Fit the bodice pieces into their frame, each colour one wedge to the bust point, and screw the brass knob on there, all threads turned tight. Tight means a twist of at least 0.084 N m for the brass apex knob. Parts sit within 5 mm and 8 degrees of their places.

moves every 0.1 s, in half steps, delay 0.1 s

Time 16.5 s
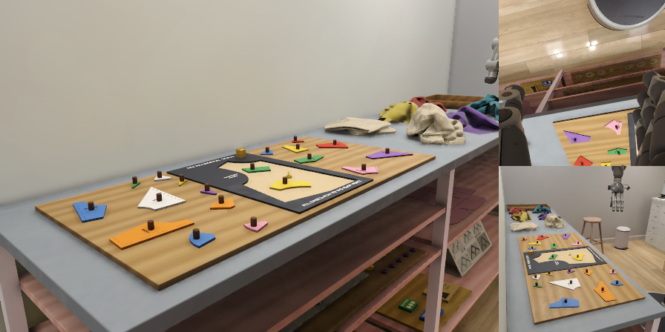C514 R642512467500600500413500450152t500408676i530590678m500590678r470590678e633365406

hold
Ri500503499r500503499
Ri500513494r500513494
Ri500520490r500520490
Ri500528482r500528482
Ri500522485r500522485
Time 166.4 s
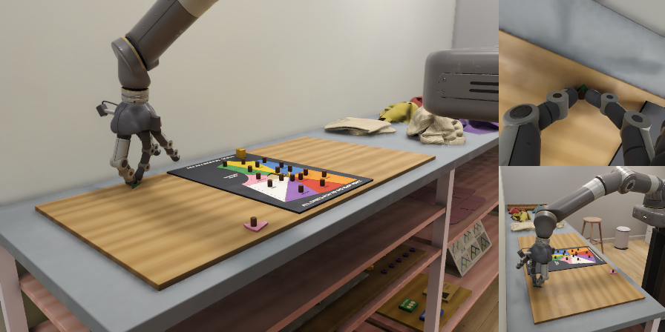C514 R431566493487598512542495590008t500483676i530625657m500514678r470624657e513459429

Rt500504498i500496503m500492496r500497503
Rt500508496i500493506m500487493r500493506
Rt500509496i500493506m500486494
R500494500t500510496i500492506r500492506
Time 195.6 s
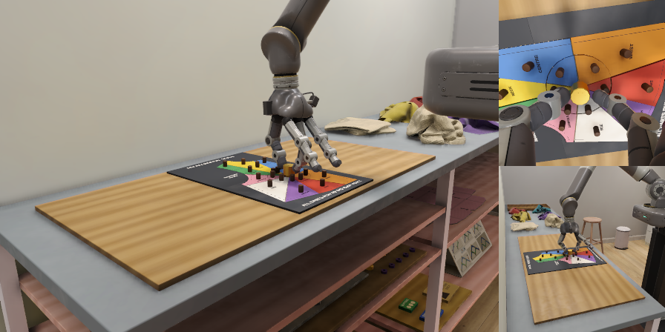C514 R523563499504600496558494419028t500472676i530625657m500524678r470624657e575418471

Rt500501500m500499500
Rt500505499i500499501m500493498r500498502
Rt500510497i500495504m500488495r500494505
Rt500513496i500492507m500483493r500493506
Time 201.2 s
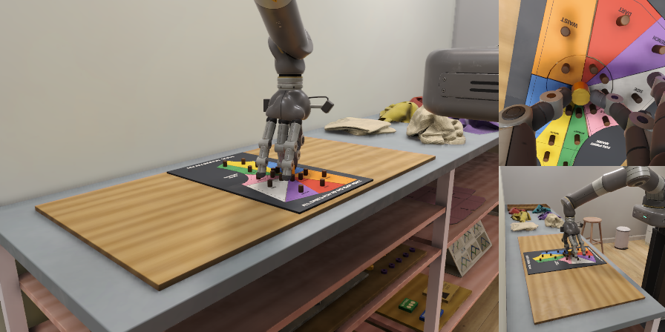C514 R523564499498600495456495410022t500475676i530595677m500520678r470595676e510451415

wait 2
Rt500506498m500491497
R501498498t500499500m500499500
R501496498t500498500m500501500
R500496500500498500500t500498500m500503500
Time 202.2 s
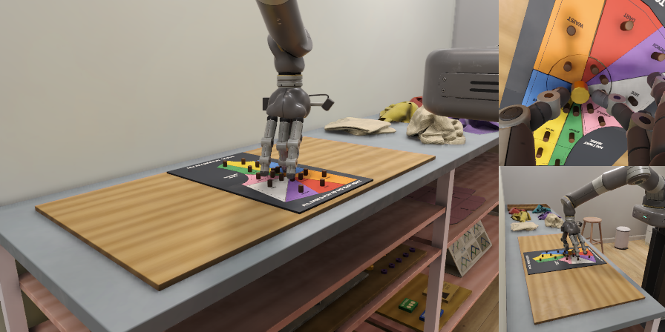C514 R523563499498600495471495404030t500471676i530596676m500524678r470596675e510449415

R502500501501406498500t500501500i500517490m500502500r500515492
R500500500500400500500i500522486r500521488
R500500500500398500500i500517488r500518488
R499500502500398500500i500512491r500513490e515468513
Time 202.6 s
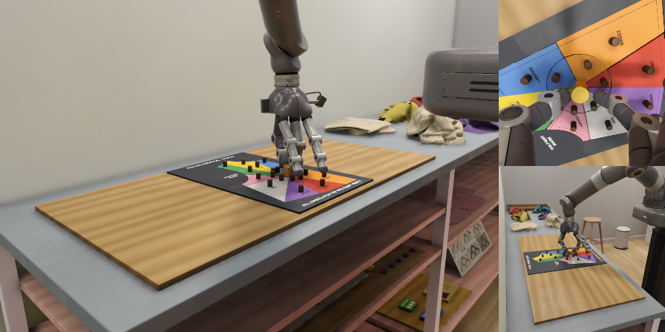C514 R523563499502600495543495410031t500471676i530614665m500526678r470614666e514442419

R500498500500398500500t500499500i500507494
R500498500500398500500r500504496
R500500500500400500500i500503498r500505496
R502500501500400500500r500503497
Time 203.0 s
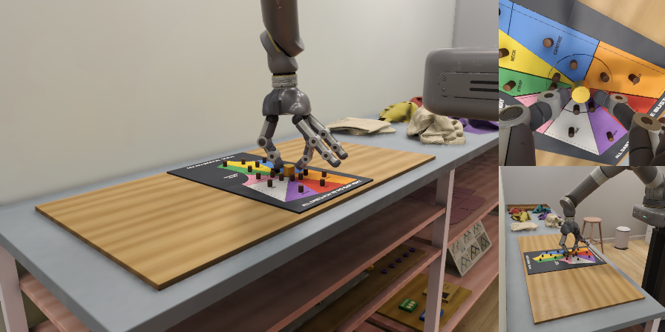C514 R523563499505600498594495468032t500471676i530623658m500526678r470620661e518433422

R500500500500398500500r500505496
R500498500500398500500r500502498
R500498500500400500500
R500500500500400500500
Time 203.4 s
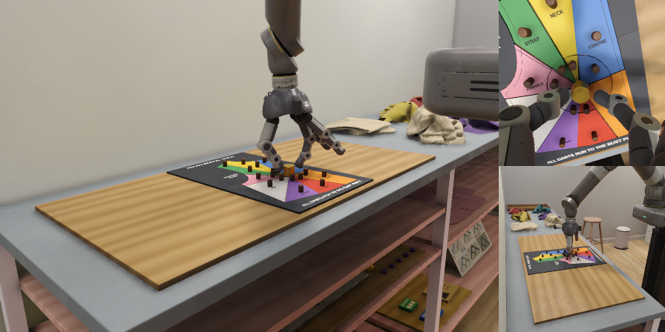C514 R523563500505600503589495545032t500471676i530625657m500526678r470624657e525424428

R500500500500398500500
R500500500498398499500
R500498500498400499500
R500498500500400500500
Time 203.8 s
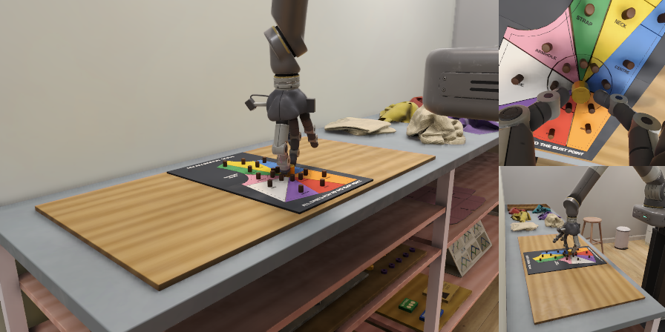C514 R523563500502600505530495595032t500471676i530625657m500526678r470624657e534417435

R502500499499398502500
R502500499498398501500
R499500502500400500500e544488536
R500500500500400500500
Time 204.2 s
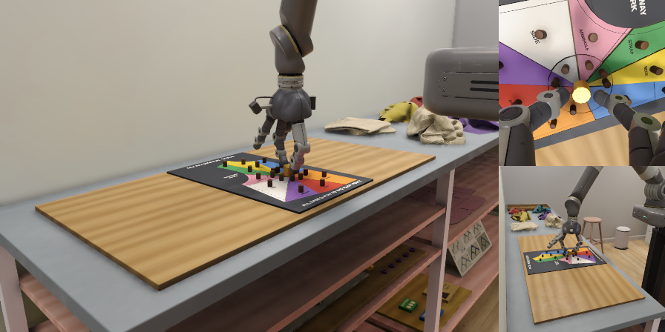C514 R523563500498600505453495588032t500471676i530625657m500526678r470624657e545412445

R501500498500398500500
R502498501498400499500
R500500500498400499500
R500500500499398502500
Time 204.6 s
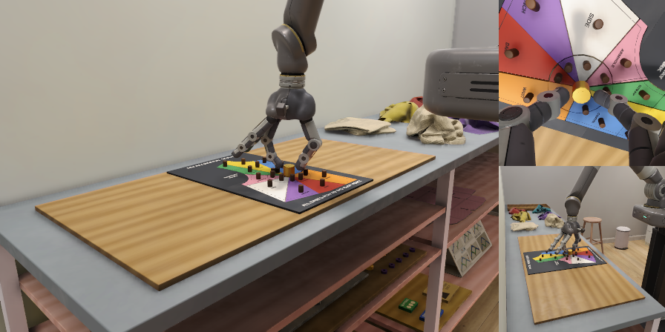C514 R523563499496600502404495529032t500471676i530625657m500526678r470625657e555410452

R500500500499398502500
R502500501500400500500e530508527
R500502500498406499500
R498502499500414500500
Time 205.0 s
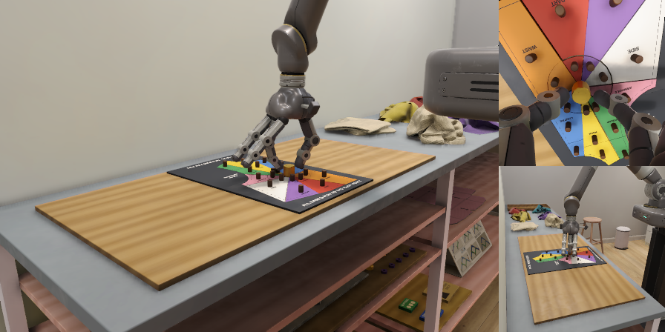C514 R523563499496600498412495452032t500471676i530625657m500526678r470625657e563411460

R500504500500436500500
R501506498500462500500t500504500m500495500
R498504499500482500500t500505500
R500502500t500505500m500495500
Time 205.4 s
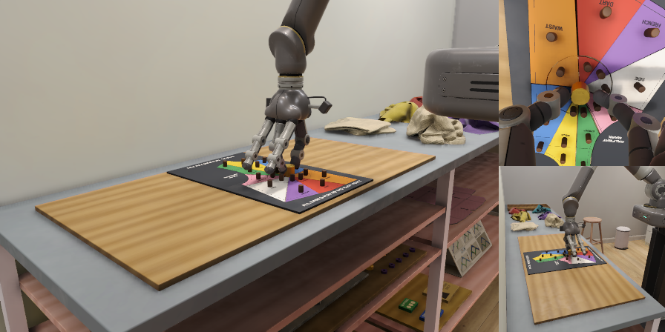C514 R523564499497600496441495420028t500473676i530625657m500523678r470625657e567414464

R502502501t500499500m500495500
Rt500499500m500495500
R500500500t500504499m500495498r500499501
Rt500509497i500496503m500490496r500494505
Rt500512496i500493506m500486494r500493506
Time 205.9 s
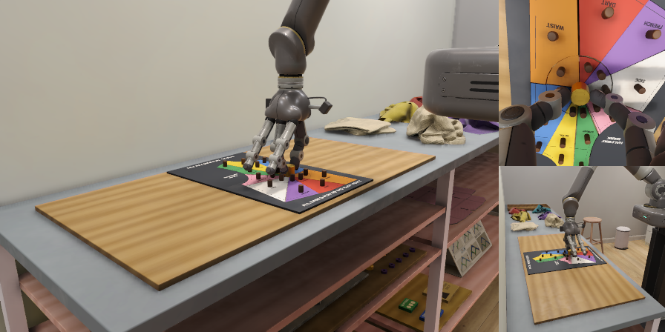C514 R523564499497600496441495420024t500473676i530625657m500520679r470624657e567414464

Rt500507498i500493506m500491497r500493506
R500500500500502500500i500492506r500492506
R500500500500514500500i500492506r500492506
R500500500500528500500i500492506r500492506
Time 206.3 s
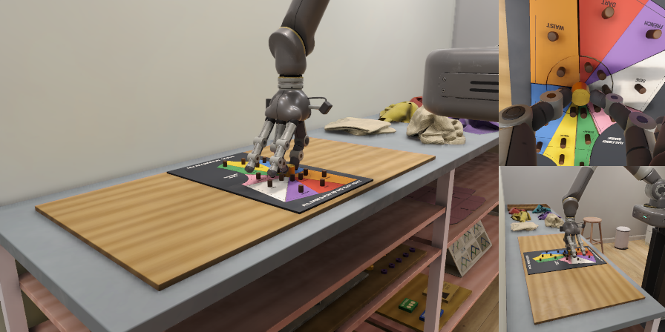C514 R523564499497600496440495420022t500475676i530617663m500520678r470617664e567414464

R500500500500542500500t500507498i500492505r500492505
R500500500500552500500t500508498i500492505m500489496r500492505
R500500500500558500500t500509497i500493504m500487495
R500500500500558500500t500510497i500492504m500485494r500494504
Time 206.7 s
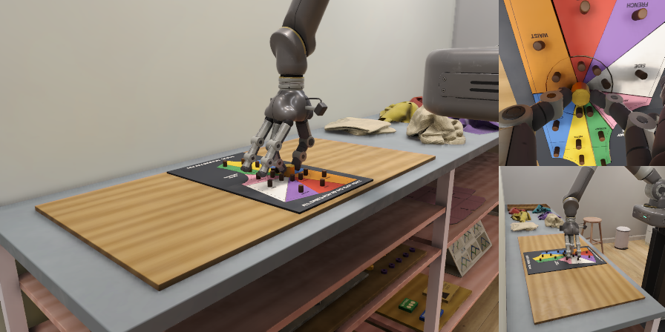C514 R523564499496600497419495442022t500475676i530607670m500520678r470606671e565413462

R500500500500558500500t500511496m500483493r500495503
R500498500500558500500i500494503
R500498500500558500500i500494503m500484494r500499500
R500500500500556500500
